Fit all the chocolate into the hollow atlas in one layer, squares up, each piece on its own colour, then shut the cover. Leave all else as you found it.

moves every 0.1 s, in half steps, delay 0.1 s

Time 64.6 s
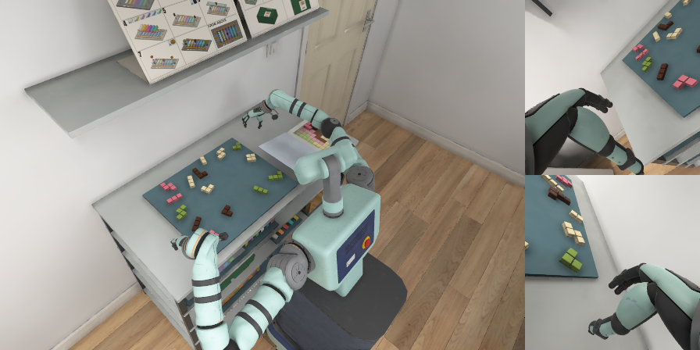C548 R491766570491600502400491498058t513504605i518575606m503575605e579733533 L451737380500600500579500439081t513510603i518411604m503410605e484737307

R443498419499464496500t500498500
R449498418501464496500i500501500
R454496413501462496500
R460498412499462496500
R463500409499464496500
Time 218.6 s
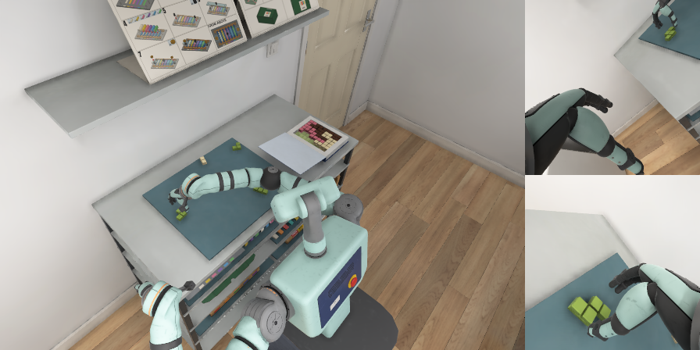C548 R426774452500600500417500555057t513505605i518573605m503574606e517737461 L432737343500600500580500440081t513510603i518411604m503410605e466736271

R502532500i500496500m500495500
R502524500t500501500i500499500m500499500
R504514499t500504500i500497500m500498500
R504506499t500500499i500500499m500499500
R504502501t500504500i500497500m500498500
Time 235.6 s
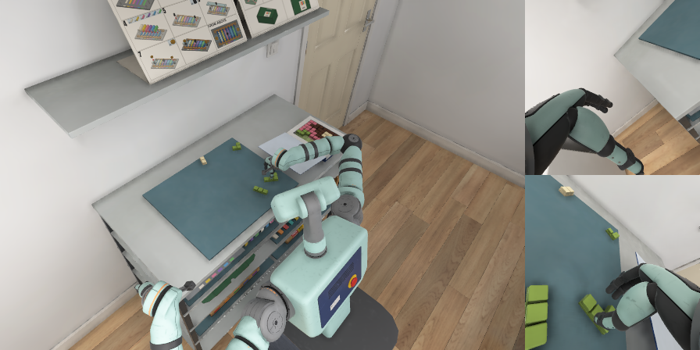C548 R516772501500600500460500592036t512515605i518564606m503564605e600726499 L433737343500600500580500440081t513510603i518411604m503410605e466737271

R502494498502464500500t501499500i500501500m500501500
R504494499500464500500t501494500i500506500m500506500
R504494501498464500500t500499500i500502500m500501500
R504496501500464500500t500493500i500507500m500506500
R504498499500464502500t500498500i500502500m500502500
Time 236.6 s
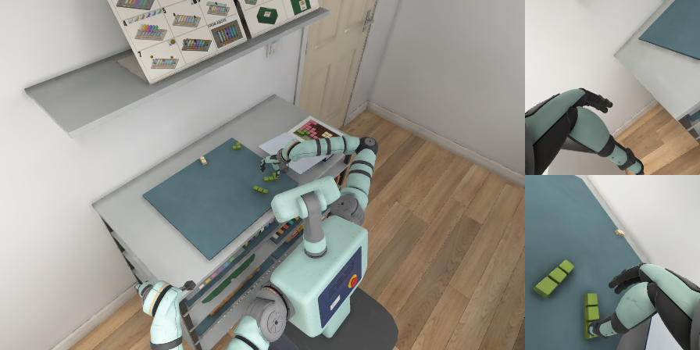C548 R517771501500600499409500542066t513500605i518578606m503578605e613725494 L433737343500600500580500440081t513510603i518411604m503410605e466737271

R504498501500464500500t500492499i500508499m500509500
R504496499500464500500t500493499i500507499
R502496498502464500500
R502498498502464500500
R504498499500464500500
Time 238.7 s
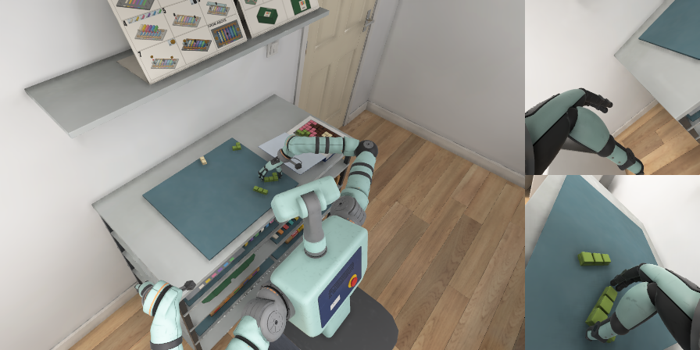C548 R518779500500600500402500481070t513498605i517580606m503581605e613730495 L433737343500600500580500440081t513510603i518411604m503410605e466737271

hold
Rt500502500m500498500
Rt500504500i500497500m500495500
Rt500504500
Rt500504500m500495500
Rt500499500i500497500m500500499
hold
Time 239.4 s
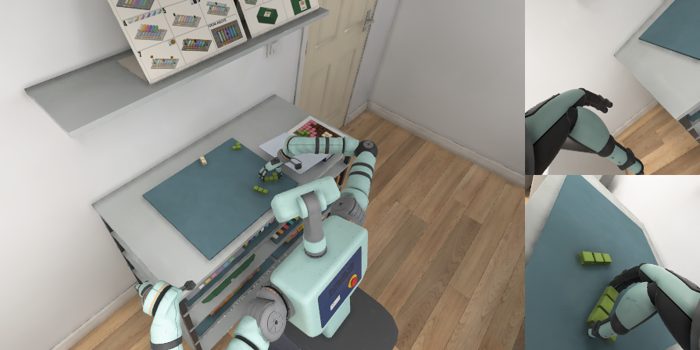C548 R518779500500600500402500481063t513501605i517577606m503577605e613730495 L433737343500600500580500440081t513510603i518411604m503410605e466737271

hold
Rt500502500i500501499m500499500
Rt500506501i500499500m500498501
hold
Rt500505500i500498500m500497500
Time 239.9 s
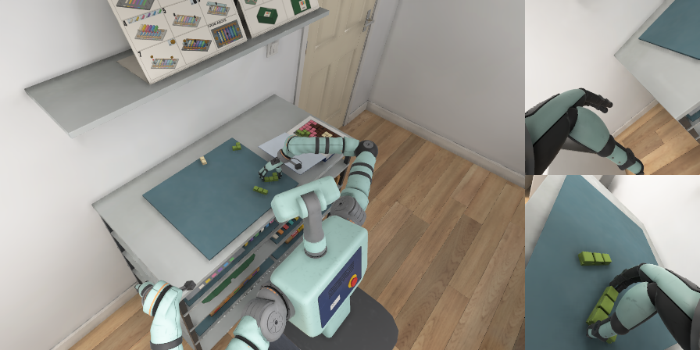C548 R518779500500600500402500482062t513502605i517577606m503577605e613730495 L433737343500600500580500440081t513510603i518411604m503410605e466737271

Ri500497500
hold
hold
hold
R502472500
R501444504500502500500
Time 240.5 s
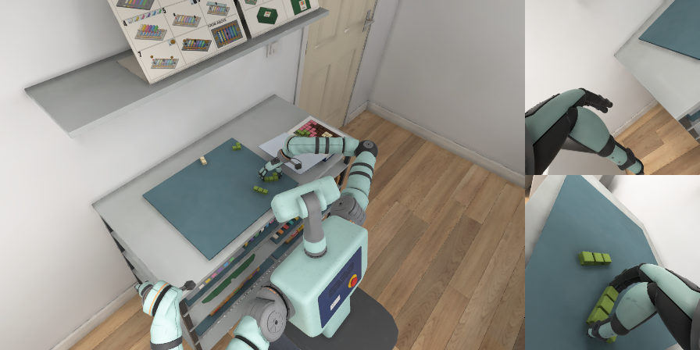C548 R518777501500600500402500482062t513502604i517576605m503576605e613729495 L433737343500600500580500440081t513510603i518411604m503410605e466737271

R496426522500506500500
R493422543500512502500
R492446572499520504500
R496476595501526504500
R503492604501530506500e485504506
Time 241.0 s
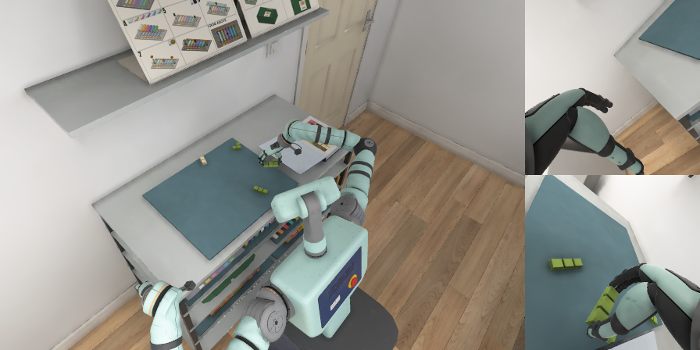C548 R517762513498600500400498494062t513502604i517576605m503576605e610728496 L433737343500600500580500440081t513510603i518411604m503410605e466737271

R511496605501532506500
R521498603503534507500
R530502600505536507500
R542500598505536507500
R553498594503534507500
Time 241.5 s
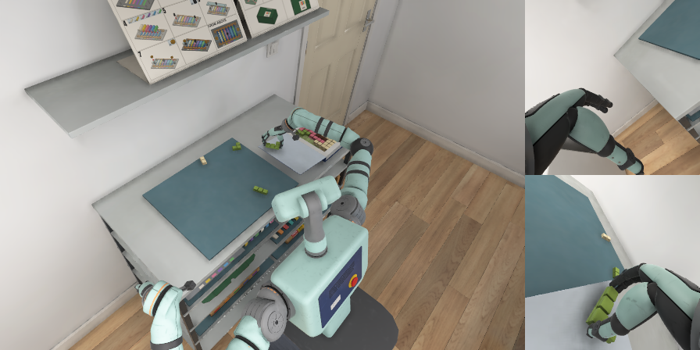C548 R523762545491600502404491528062t513502604i517576605m503576605e609729497 L433737343500600500580500440081t513510603i518411604m503410605e466737271

R565500586505534505500
R572500577505534505500
R581502571505534505500
R585506563505532505500
R584512553505528505500
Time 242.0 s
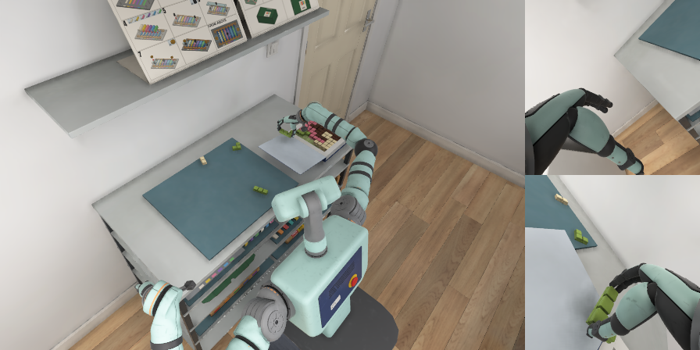C548 R543763566488599509418485556062t513502604i517576605m503576605e615728494 L433737343500600500580500440081t513510603i518411604m503410605e466737271

R576520541504524503500
R552526527502516500500
R528526513502508500500
R513516504502504500500
R504504499
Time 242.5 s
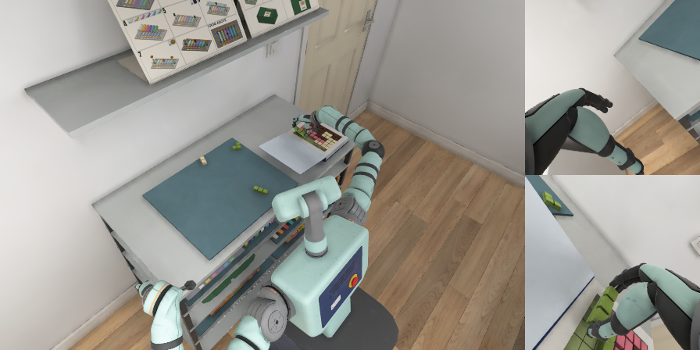C548 R556770573487598512426483566062t513502604i517576605m503576605e619728492 L433737344500600500580500440081t513510603i518411604m503410605e466736271

hold
hold
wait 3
R498496498
hold
hold
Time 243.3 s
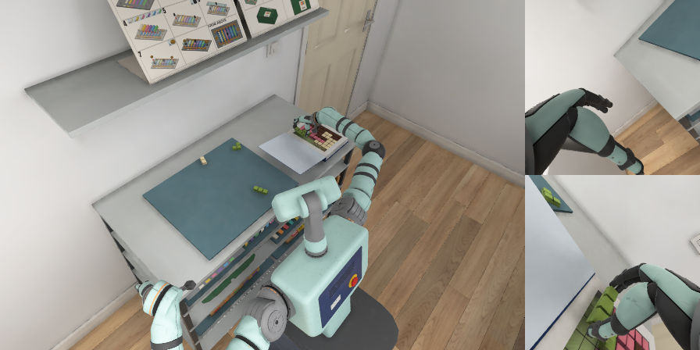C548 R555770573488598512427483566062t513502604i517576605m503576605e619728492 L433737343500600500580500440081t513510603i518411604m503410605e466736271

hold
R503504494502502500500
R503510492504502501500
R503514494
R503516496
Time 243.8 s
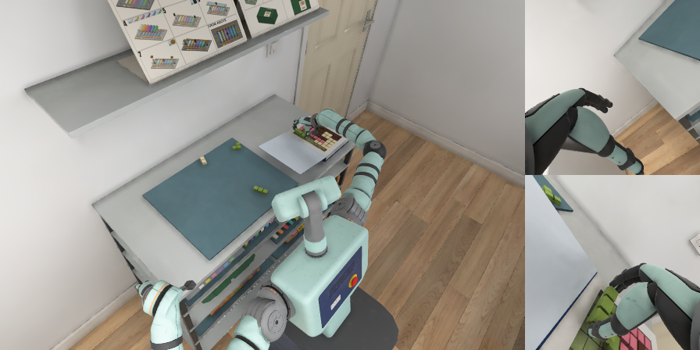C548 R556773572488598514427481566062t513502604i517576605m503576605e620728491 L433737343500600500580500440081t513510603i518411604m503410605e466736271

R502514498
R502510500
R500504500
R498500500
R498498500e491496503
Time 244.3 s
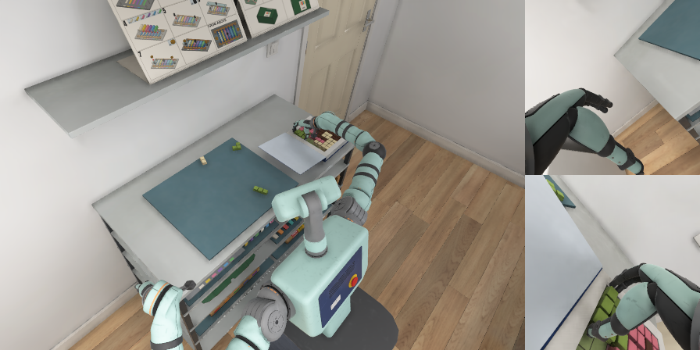C548 R555776573488598514427481566062t513502604i517576605m503576605e620729492 L433737343500600500580500440081t513510603i518411604m503410605e466736271

Re493496503
hold
hold
hold
hold
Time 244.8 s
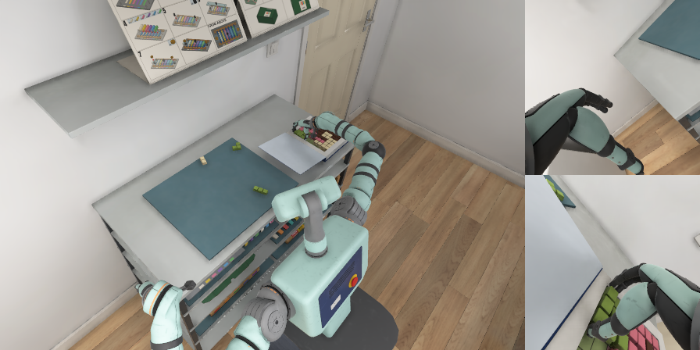C548 R555776573488598514427481566062t513502604i517576605m503576605e619728492 L433737343500600500580500440081t513510603i518411604m503410605e466736271

Rt499502500i500499500m500499500
Rt499500500i500500501m500499500
Rt500499500i500501500m500501500
Rt500498500i500502500m500502500
Rm500502500
hold
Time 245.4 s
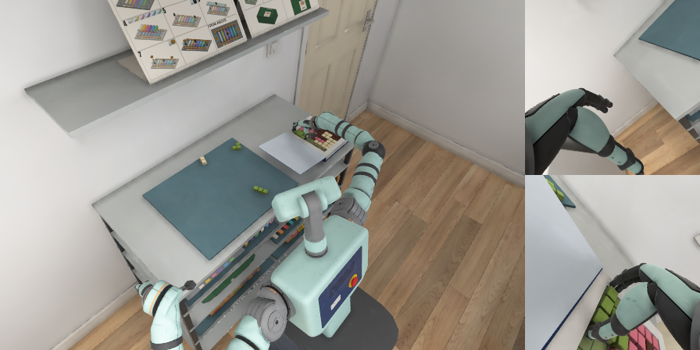C548 R555776573488598514427481566066t512499604i517578606m503578605e619728492 L433737343500600500580500440081t513510603i518411604m503410605e466736271

R500496500i500501500m500501500
R495496503m500501500
Rt500501500
hold
R502494498
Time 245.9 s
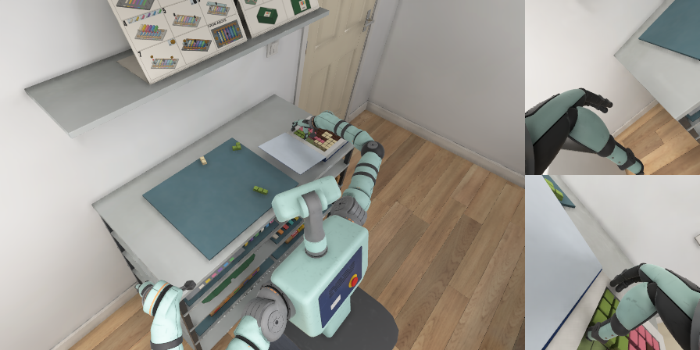C548 R554776573488598514427482566068t512499604i517579606m503579605e618729493 L433737343500600500580500440081t513510603i518411604m503410605e466736271

R505492495
R507486493t501501500
R505480493
R503482494
R503488496
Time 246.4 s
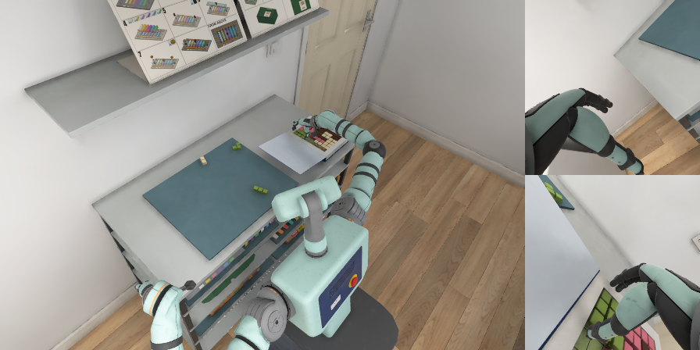C548 R556773572488598514427481566066t513500604i517579606m503579605e620727492 L433737343500600500580500440081t513510603i518411604m503410605e466736271

R502494498
hold
hold
R494476499500502498500
R480458501
R449466502500504500500
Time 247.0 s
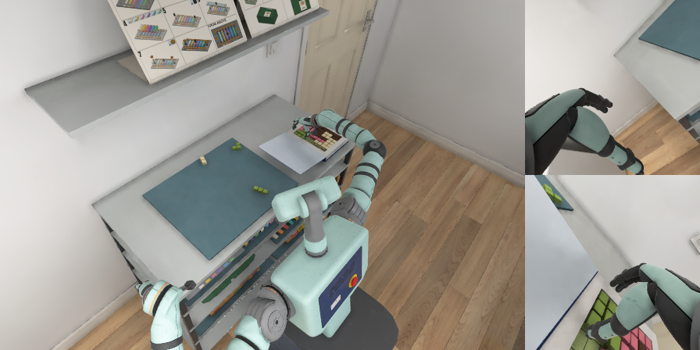C548 R554770573488598514428482567066t513500604i517579606m503579605e618727492 L433737344500600500580500440081t513510603i518411604m503410605e466736271

R418480502498510500500i500499500m500499500
R402488502498512498500
R399492497498514498500t500501500
R400494491496516497500
R401496485496518497500i500499500m500499500
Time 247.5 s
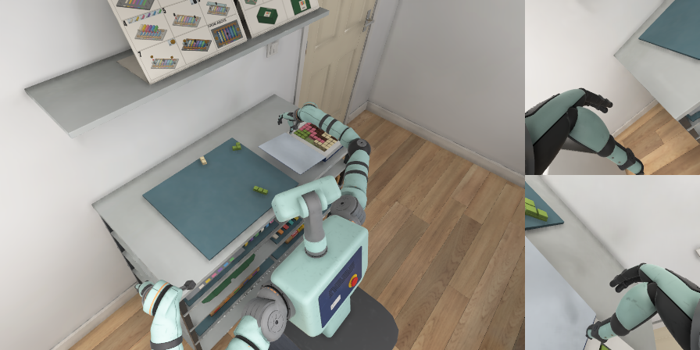C548 R528766573492599512436486575065t513501604i517578606m503578605e599732500 L433737344500600500580500440081t513510603i518411604m503410605e466736271

R400496479496520497500
R401496475494522497500t499501500i500499500m500499500
R404496470494524497500i500499500m500499500
R405498464494526497500t500501500
R410498458494528497500t500501500
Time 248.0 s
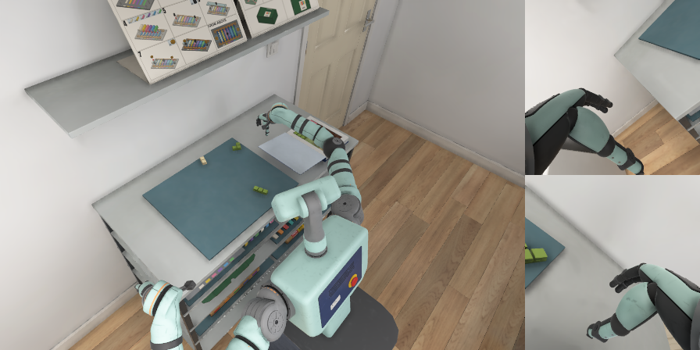C548 R500766566497600507453492588063t513502604i517577605m503577605e573732500 L433737343500600500580500440081t513510603i518411604m503410605e466737271

R412500455492528497500e393490472
R421504452492528497500
R432508456494524499500
R455514468496518499500
R477520480498510500500
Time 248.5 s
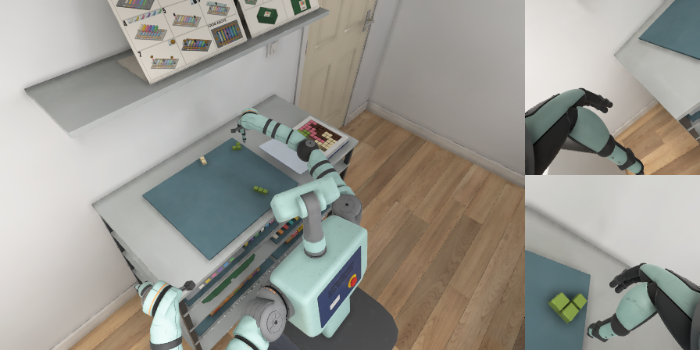C548 R480768556501600501474499597062t513502604i517577605m503577605e549731493 L432737343500600500580500440081t513510603i518411604m503410605e466737271

R491514490498504502500
hold
R504498499500500500500
hold
R505500497t500504500i500498500m500497500
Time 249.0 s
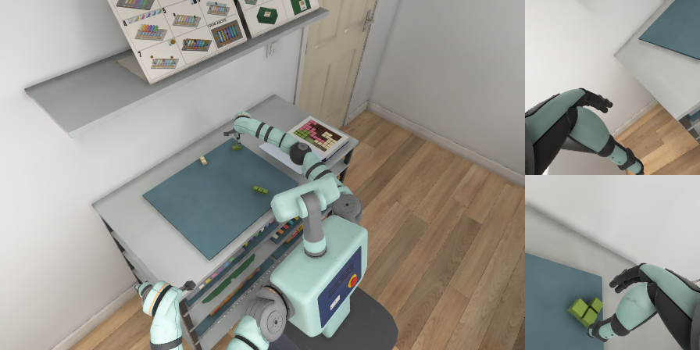C548 R478771554501600500478500597062t513502604i517577605m503577605e547732491 L432737343500600500580500440081t513510603i518411604m503410605e466737271

R507516497t500506500i500496500m500495500
R507532497t500506500i500496500m500495500
R506532499i500496500m500495500
R504524499i500499500m500499500
R504514499t500505500i500497500m500499500
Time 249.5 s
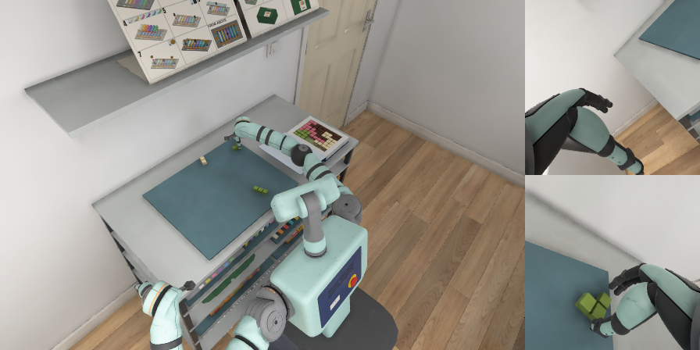C548 R478778554501600500477500597050t513508604i517572605m503570605e548736492 L432737343500600500580500440081t513510603i518411604m503410605e466737271

R505508497t500501500i501500500
Rt500505500i500497500m500498500
Rt500498500i500499500m500499500
Rt500502500i500498500m500498500
R502498498t500504500i500495500m500495500
hold
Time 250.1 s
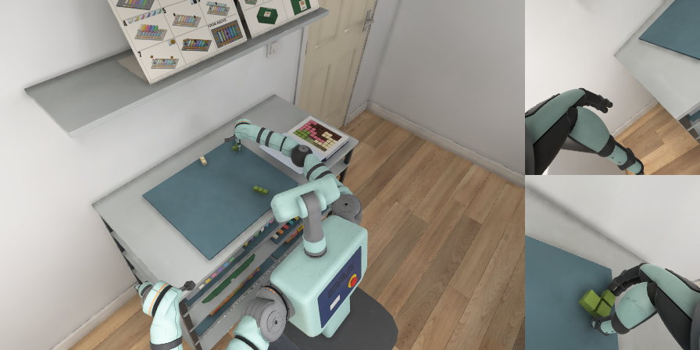C548 R478780554501600500477500597042t513513604i518567606m503567605e548737493 L432737343500600500580500440081t513510603i518411604m503410605e466737271

Rt500504500i500495500m500495500
Rt500501500i500499500m500499500
Rt500505500i500498500
hold
Rt500506499i500497499m500498499
Ri500496499
hold
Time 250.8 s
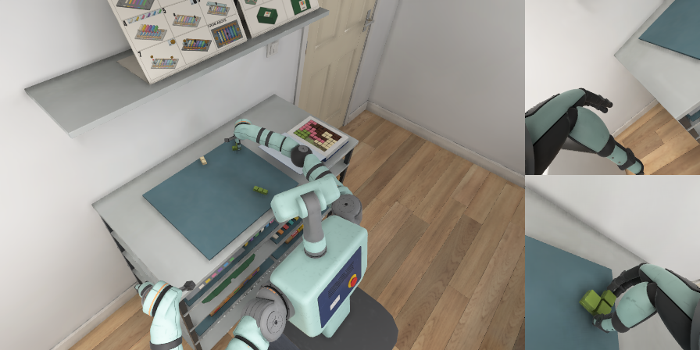C548 R478779554501600500477500597040t513514604i518566605m503566605e548737493 L432737343500600500580500440081t513510603i518411604m503410605e466737271

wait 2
R504496499
R506496499
hold
R506498499
hold
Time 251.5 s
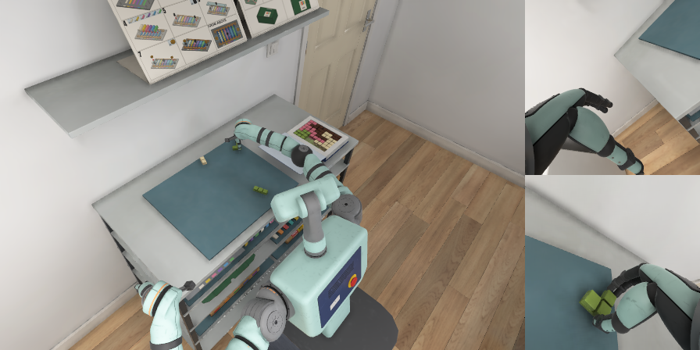C548 R479780554501600500477500597040t513514604i518565605m503566605e549737493 L432737343500600500580500440081t513510603i518411604m503410605e466737271

hold
R503470496
R505444495500498502500
R514432488500486502500
R521432483500472500500
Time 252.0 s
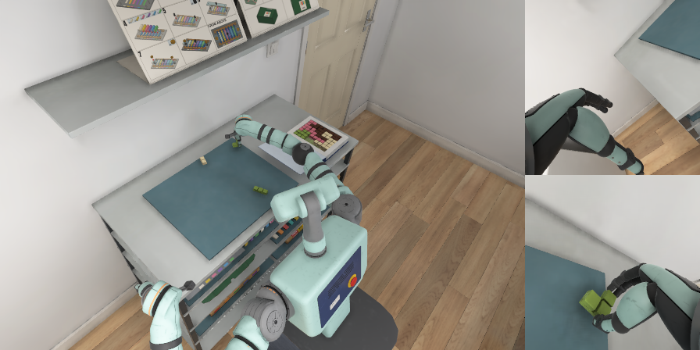C548 R479770553500600500473500596040t513514604i518565605m503566605e552733494 L432737343500600500580500440081t513510603i518411604m503410605e466737271

R526450480500466500500e552478519
R526470478500464500500
R526482478500464500500
R526490480498462500500
R526494478498462500500
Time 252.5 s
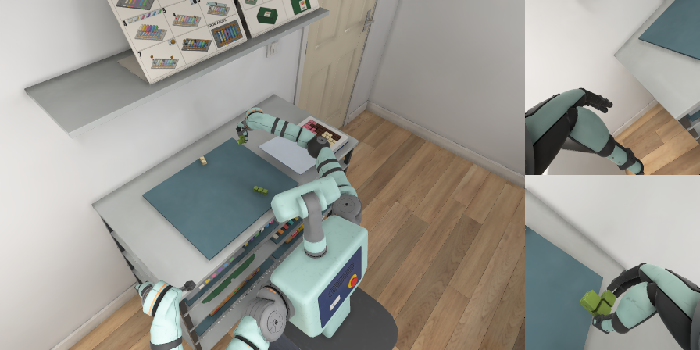C548 R486762547501600501439500579040t513514604i518565605m503566605e567730499 L432737343500600500580500440081t513510603i518411604m503410605e466737271

R526496478498464500500
R526496478498464500500
R526496478500462500500
R526498478500462500500
R526498478498464500500
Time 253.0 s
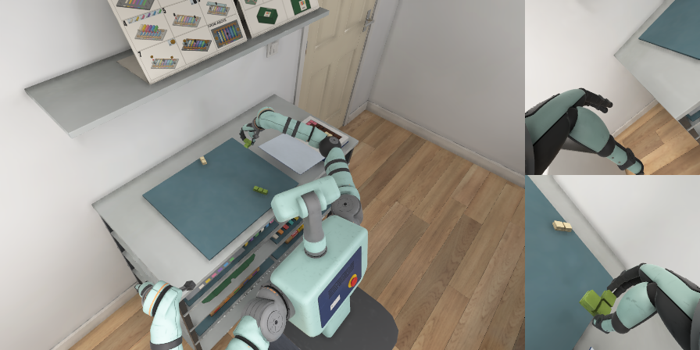C548 R492762541501600501417500556040t513514604i518565605m503566605e579731501 L433737343500600500580500440081t513510603i518411604m503410605e466737271

R526496480498464500500
R526498478500464500500
R524498478500464500500
R524496478498462500500
R526498478498462500500
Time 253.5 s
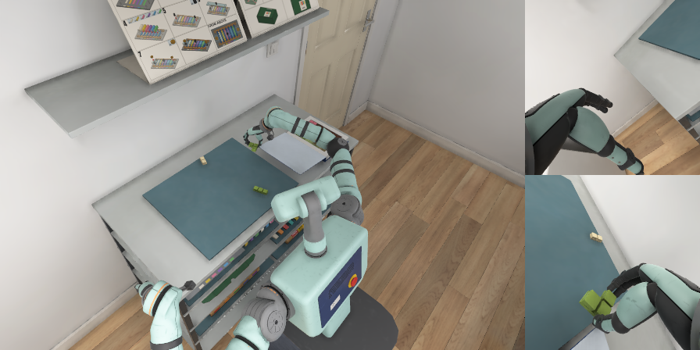C548 R499762535500600501402500520040t513514604i518565605m503566605e587733501 L433737343500600500580500440081t513510603i518411604m503410605e466737271

R526498478500464500500
R526496478500464500500
R524496478498464500500
R524498478498464498500
R526498478500462498500
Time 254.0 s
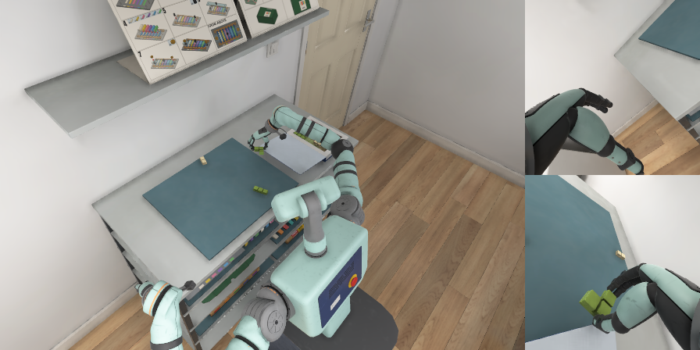C548 R506762529500600501401501484040t513514604i518565605m503566605e591735501 L433737343500600500580500440081t513510603i518411604m503410605e466737271

R526496480500462500500
R524498478500464500500
R524498478500464500500e500498500
R526496478498464500500
R524496478498464500500
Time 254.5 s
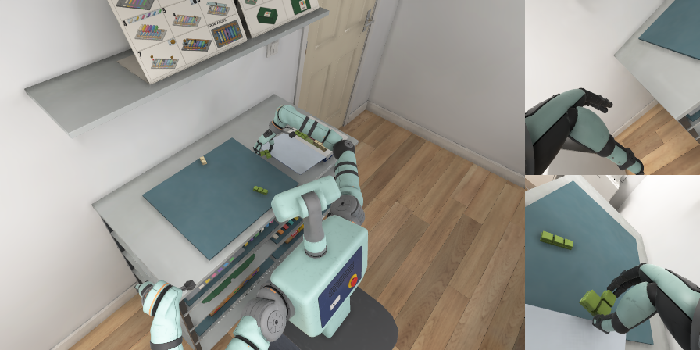C548 R512762523499600501411500454040t513514604i518565605m503566605e593735501 L433737343500600500580500440081t513510603i518411604m503410605e466737271

R524498478500464500500
R524498480500466498500
R521498481500470498500
R517498485500476500500
R512498490500484500500
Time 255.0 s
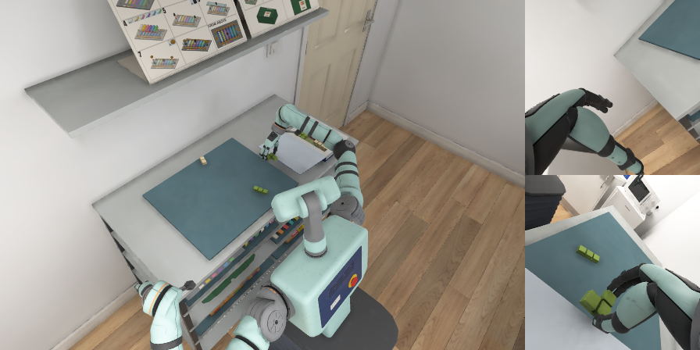C548 R517762518499600502429501429040t513514604i518565605m503566605e593736501 L433737343500600500580500440081t513510603i518411604m503410605e466737271

R507498493500492500500
hold
hold
R500498500498500500500
hold
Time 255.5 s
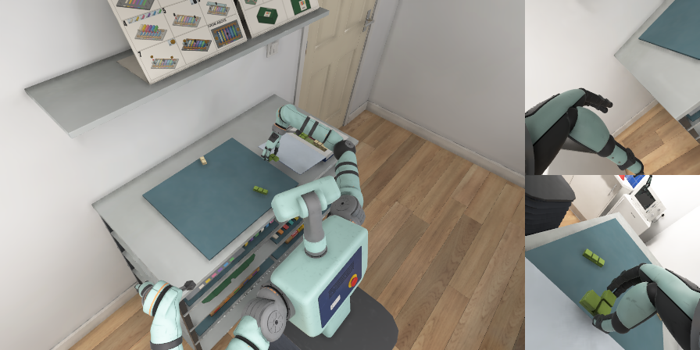C548 R518762518499600501432500427040t513514604i518565605m503566605e593736501 L433737343500600500580500440081t513510603i518411604m503410605e466737271

R502496498
Rt501505500m500498500
B500493500
B500482500
R507500505500500500500 B499470500
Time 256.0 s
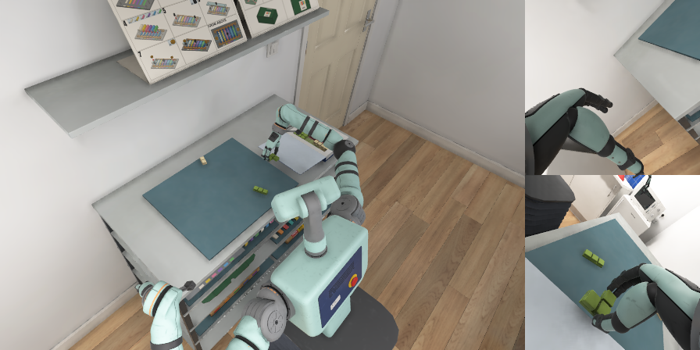C548 R520762520500600502432501427040t513513605i518565605m503566605e595736504 L435737346500600501580500440081t513510603i518411604m503410605e469737274

B499459499
B499450499
R504498501 B500444499
B500440499
B499437499
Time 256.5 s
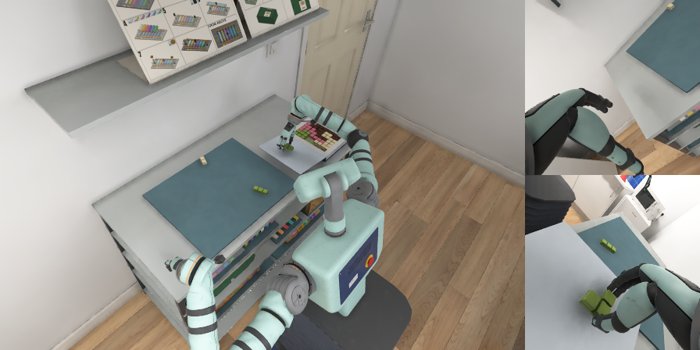C548 R540762541500600501432501427040t513513605i518565605m503566605e615736524 L454737367500600500580500439081t513510603i518411604m503410605e488737295

B499438499
B499442499
B499448499
B500456499
B500466500
